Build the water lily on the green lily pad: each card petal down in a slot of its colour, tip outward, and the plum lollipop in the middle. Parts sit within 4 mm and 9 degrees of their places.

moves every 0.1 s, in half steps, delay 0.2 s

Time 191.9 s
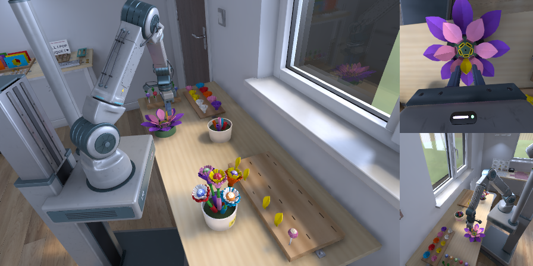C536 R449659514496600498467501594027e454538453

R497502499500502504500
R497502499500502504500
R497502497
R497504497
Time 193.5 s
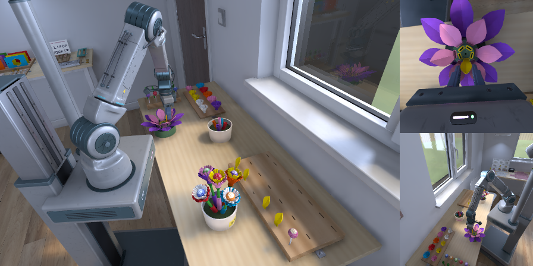C536 R447664513494600498468500595027e455541455

hold
R500500500500500500505
hold
hold
hold
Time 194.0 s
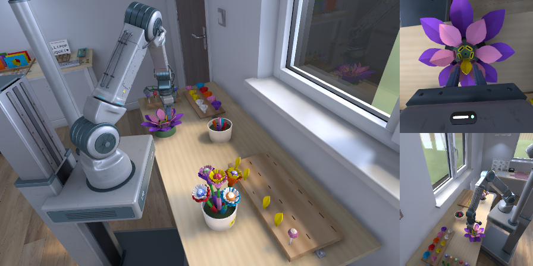C536 R447664513494600498468500595032e455541455

hold
R499498498
R499494498
R500488500
R500480500
R500472500
R502466499
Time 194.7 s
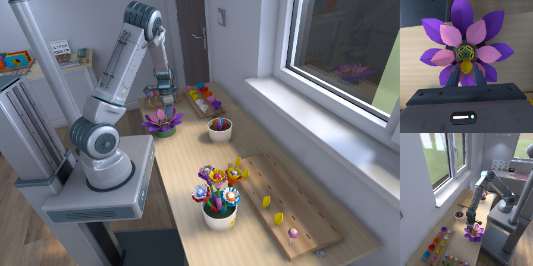C536 R447663513494600498468500595032e455540454

R505468496
R510478487
R526488465
R544494440
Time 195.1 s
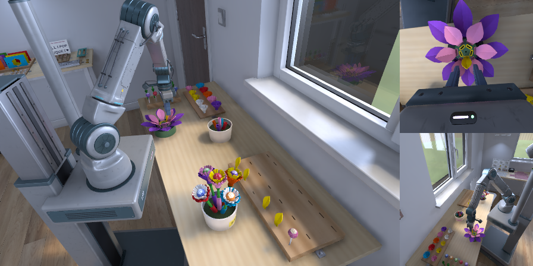C536 R447658513494600498468500595032e454537451

R565498413
R575500397
R584500387
R585500385
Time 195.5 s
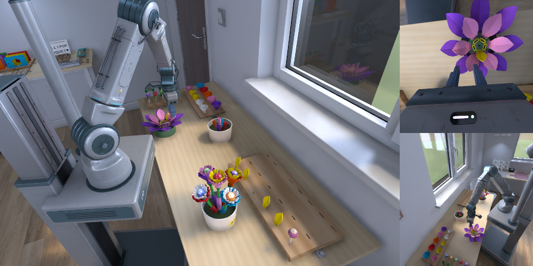C536 R454655504494600498468500595032e456533442

R585500385
R583502385e524490424
R583502385e525494426
R586500386e521496428
